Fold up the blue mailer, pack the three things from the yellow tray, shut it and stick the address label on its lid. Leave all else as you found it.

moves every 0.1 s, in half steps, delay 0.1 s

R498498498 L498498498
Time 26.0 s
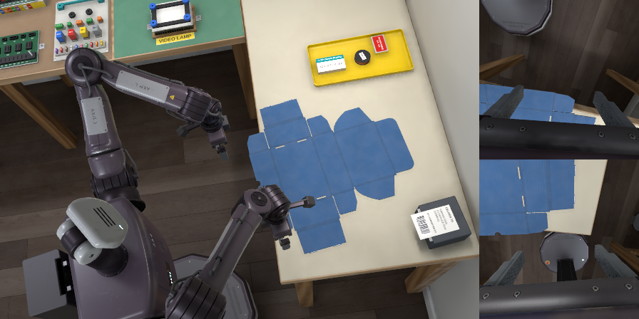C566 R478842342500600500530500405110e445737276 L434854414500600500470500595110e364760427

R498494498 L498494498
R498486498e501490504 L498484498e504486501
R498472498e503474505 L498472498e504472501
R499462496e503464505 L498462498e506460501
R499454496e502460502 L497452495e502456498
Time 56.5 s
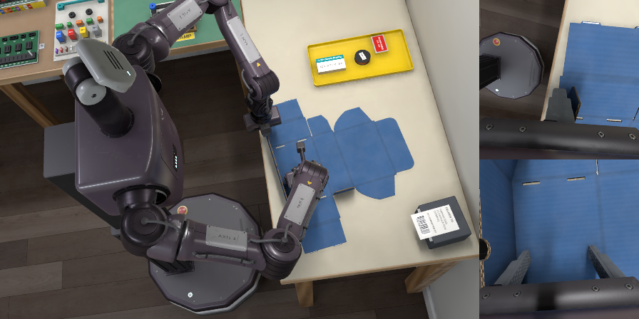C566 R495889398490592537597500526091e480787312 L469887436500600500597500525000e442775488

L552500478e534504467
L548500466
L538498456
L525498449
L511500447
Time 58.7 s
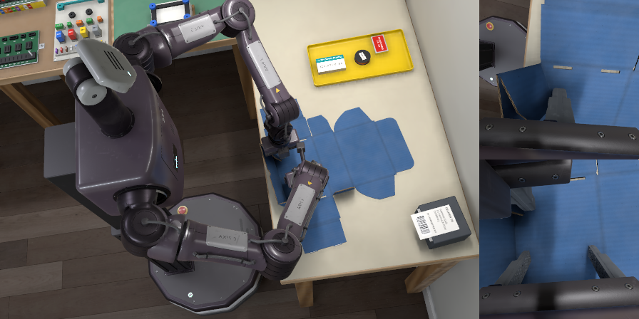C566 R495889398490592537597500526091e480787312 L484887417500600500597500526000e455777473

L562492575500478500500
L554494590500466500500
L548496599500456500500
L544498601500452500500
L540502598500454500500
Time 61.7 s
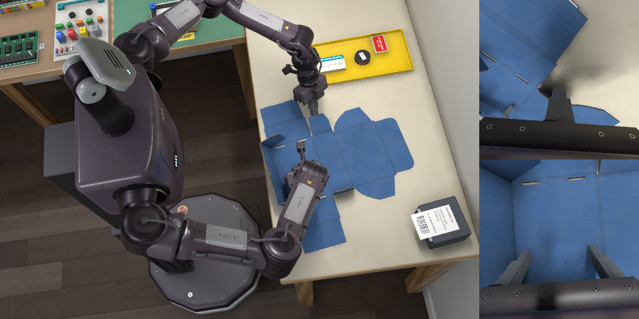C566 R495889398490592537597500526091e480787311 L508881446510591459569523568000e438779490

L511486461e514492490
L511490461e516498487
L511496459e517506483
L511504457e520508479
L511512457e520508477
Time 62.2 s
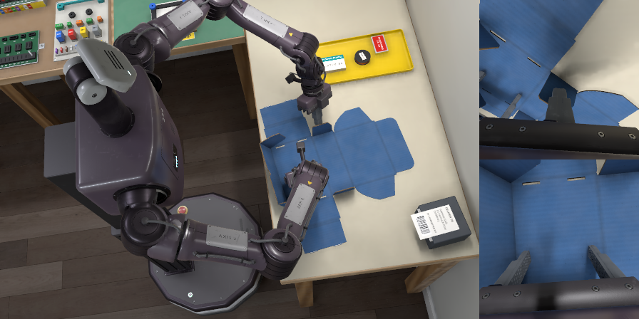C566 R495889398490592537597500526091e480787311 L511879435511591459569523569000e443779486

L511520459
L510528465
L509532471
L505530481
L502524488
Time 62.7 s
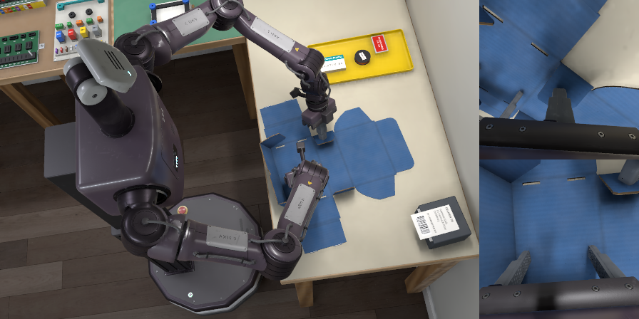C566 R495889398490592537597500526091e480787311 L514885426510591459569523569000e448784480

L501514494
hold
hold
hold
L497486506502520490500
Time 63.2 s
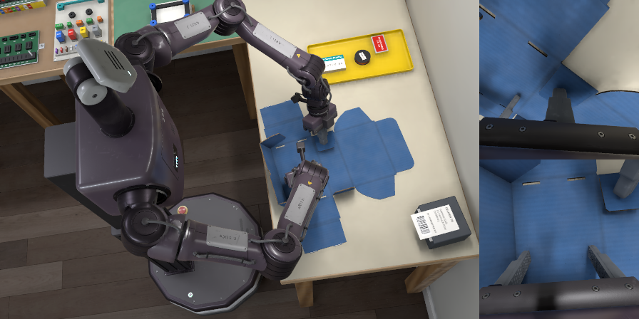C566 R495889398490592537597500526091e480787311 L514887425511591460569522569000e448785479

L496472511503542480500
L498466514506548479500
L500468514508548479500
L511474520511544484500
L526480525518536491500
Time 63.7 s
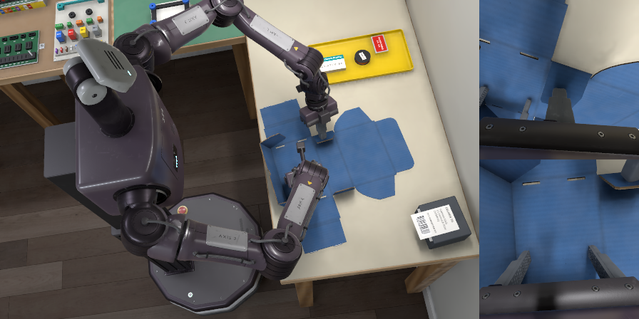C566 R495889398490592537597500526091e480787311 L513880428511591460592506538000e448777482

L555492536532522501500e558470433
L571502547543508509500e577478393
L551504535539500509500
L515508519529498507500
L493510515523498506500
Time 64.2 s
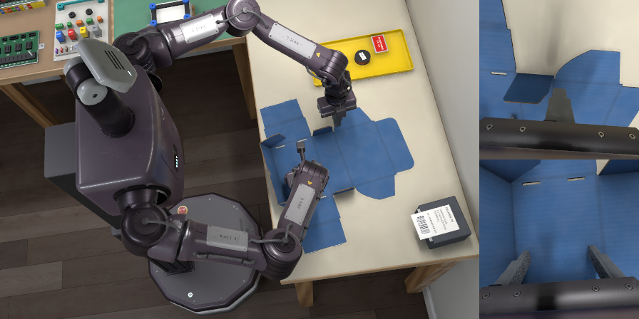C566 R495889398490592537597500526091e480787311 L526879437503599488597500525000e461773463

L487510514522498504500
L487508506514500502500
L484502497
L486496498
L490490498
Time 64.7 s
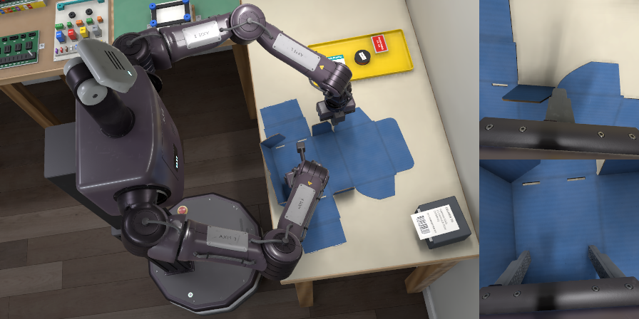C566 R495889398490592537597500526091e480787311 L522881438500600500597500525000e462772461

L488486498
L484484497
L480482497
L477480494
L471480491500500498500
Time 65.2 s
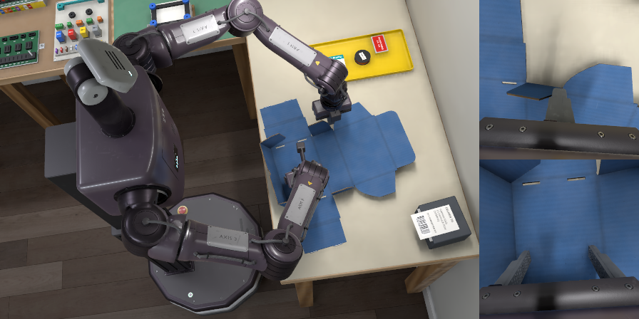C566 R495889398490592537597500526091e480787311 L519876438501600500597499525000e460769466

L467480490501500494500
L461482491504500487500
L457486491506500479500
L455492488506500475500e470488544
L453496488506500475500e474494534
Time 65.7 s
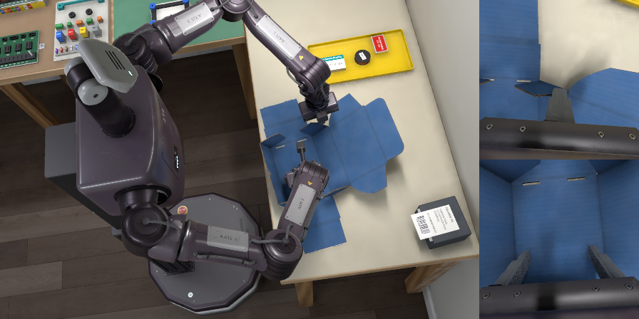C566 R495889398490592537597500526091e480787311 L510871435515599504595484525000e453765478

L455502488506500477500e480500525
L459508489506500479500
L465510490505500481500
L471512491503500484500
L479512494502502490500
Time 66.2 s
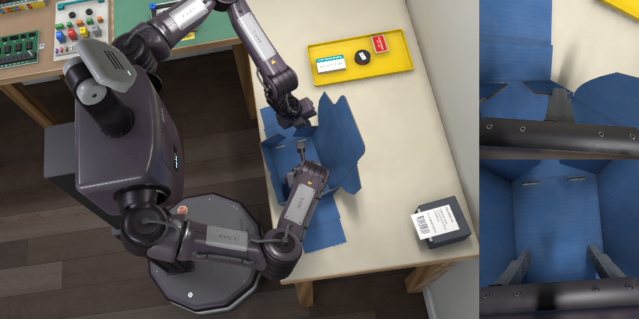C566 R495889398490592537597500526091e480787312 L500871433537592510589462524000e449766484

L484510497501502494500
L492508499
L496506499
hold
hold
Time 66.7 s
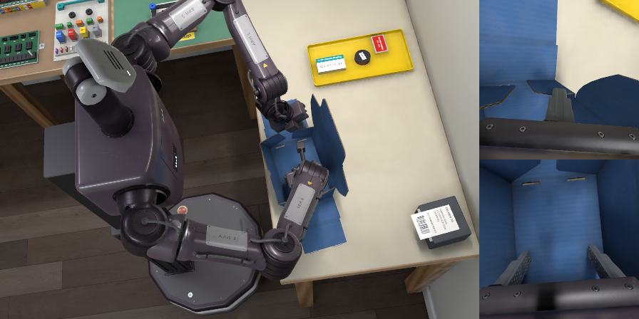C566 R495889398490592537597500526091e480787312 L498872432541590511587457523000e448766484

hold
R498478489492516497475
R495436481487536494500
R492406476481558491500e509456471
R486408463477574490500
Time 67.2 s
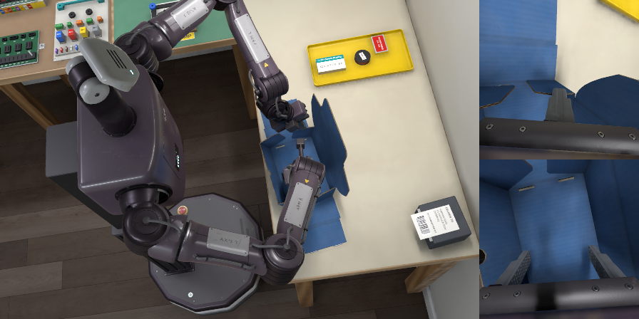C566 R494878394502596529600498500091e481781306 L498872432541591510588458523000e448766485

R487432457489582490500
R488460453504584489500
R489482447514586488500e482514450
R489494445520584487500
R487500445525584486500
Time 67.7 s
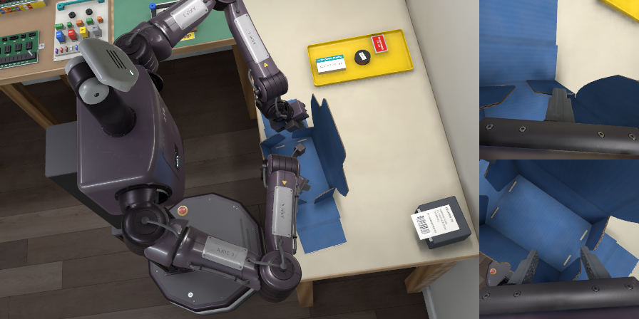C566 R491867381532593520569492428066e477782295 L498872432541591510588458523000e448766485

R489504447523580486500
R503524460518562491500e479528482
R520548479511540494500e489520496
R537570498505520497500e498516510
R543580509e504514523
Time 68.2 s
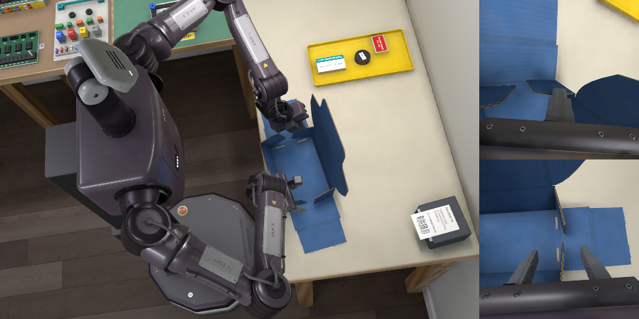C566 R494877373547587513526500403066e472790291 L498872432541591510588458523000e448766485

R543566511e508510526
R536544512
R533524512
R527516507500500500460
R516512503500498498460
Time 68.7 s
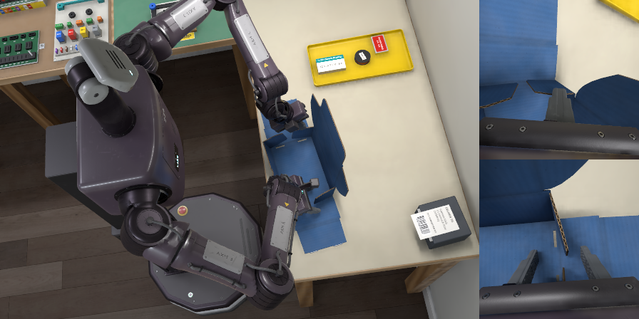C566 R505888376547587512525500403066e474792296 L498872432541591510588458523000e448766485

R502508500500498498460
hold
R494504499500500498460
R494504499500500498460
R494504499500498498470
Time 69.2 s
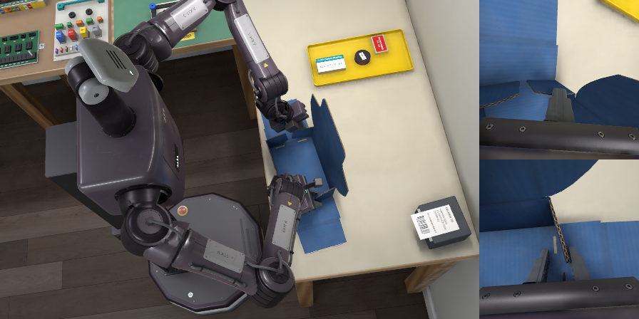C566 R506888376547587512525500403026e474792297 L498872432541591510588458523000e448766485

hold
R496504497500500498500
hold
R497506495
R497510495
R497514495
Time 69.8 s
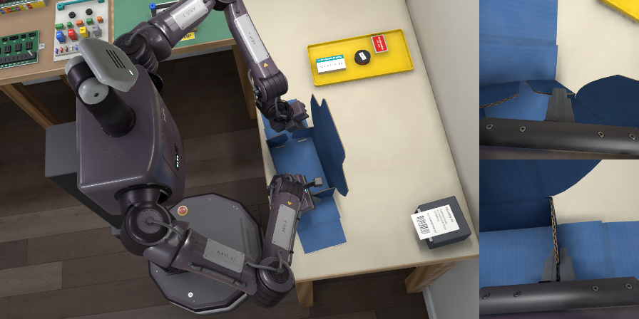C566 R506888377547587513526501403003e474792297 L498872432541591510588458523000e448766485

R497516495
hold
hold
L481490519503510507500
L465480541506524515500
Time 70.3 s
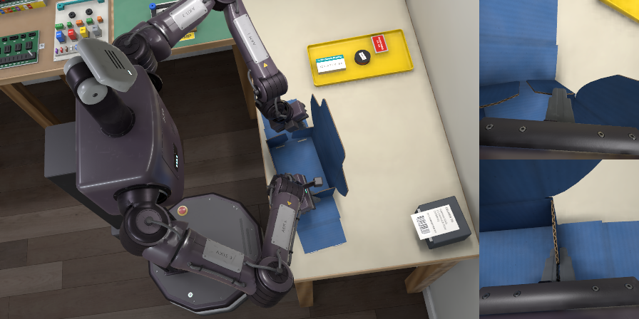C566 R506888377547587513525501403003e474792297 L497871432541591510588458522000e446765486

L461494552508544526500
L460516554508562534500e462490532
Re501500504 L465526553510568536500e472504522
L465526553511570532500e479510515
L469526552508570524500e482506513
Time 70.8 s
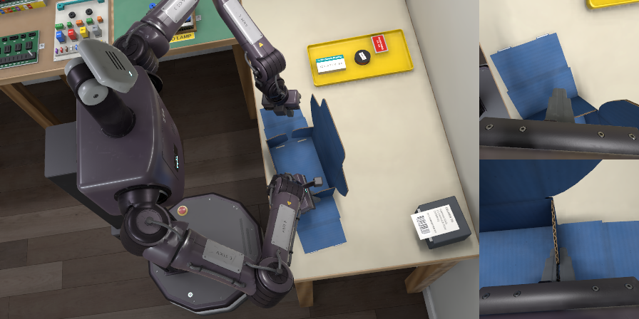C566 R506888377547587513525501403003e474792297 L487873447518598503595484472000e437763494

L471528550506572515500e473516516
L476526549502572511500e469522517
L475526551502572511500e473518514
L476526549502572511500
L478528545503568509500e489514504
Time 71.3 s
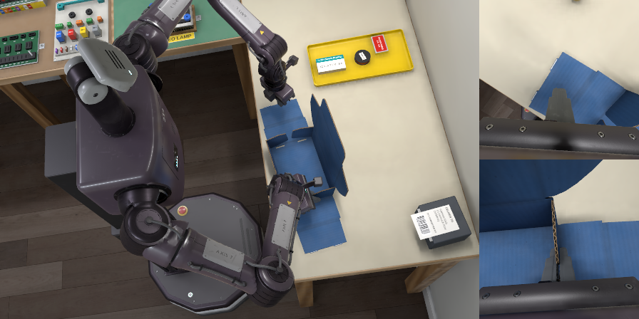C566 R506888377547587513525500403003e474792297 L479881462505600499557497418000e429766498

L484538534503552507500
L488544520501532504500
L495536507
L498522502500504500500
L500508498
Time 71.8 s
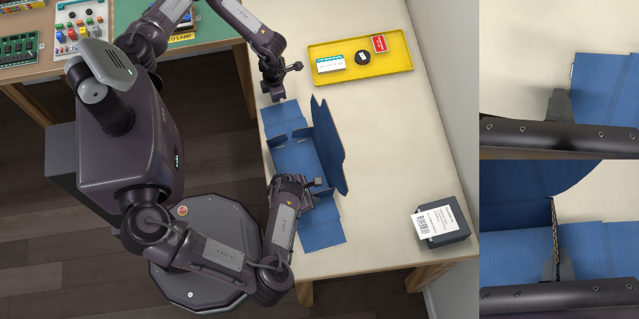C566 R506888377547587513525500403003e474792297 L476891469500600500526500404000e430771498

hold
hold
L502506488
L506504479
L506502477
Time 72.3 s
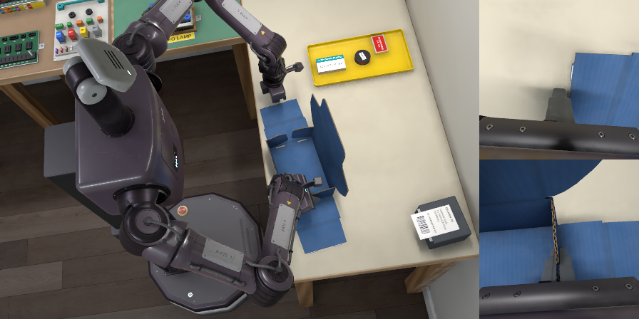C566 R506888377547587513525500403003e474792297 L476891469500600501526501403000e431771497

L505500483
L502496486
L502492490
L502484488
L502478486494500499500
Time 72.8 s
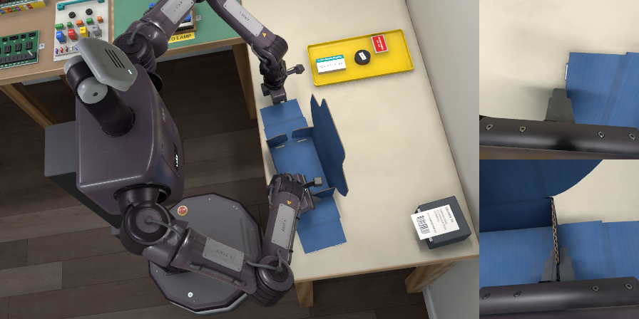C566 R506888377547587513525500403003e474792297 L477890467500600501526501403000e431770497

L503474484490500496500
L505468485487500496500
L505462481481500495500
L506456477479500494500
L507452473477500494500
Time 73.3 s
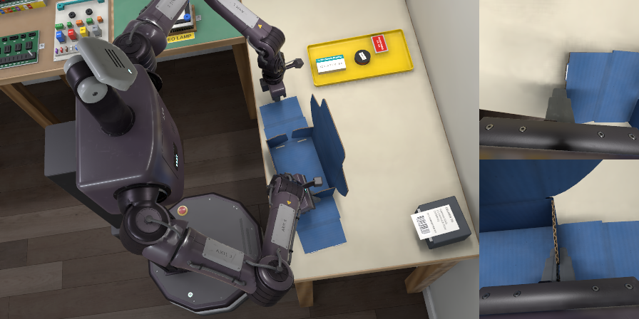C566 R506888377547587513525500403003e474792297 L477883465503599490526490404000e423767501

L507450469475500494500
L508448463483500495500
L511448459490500496500
L511454459
L510464467498500500500
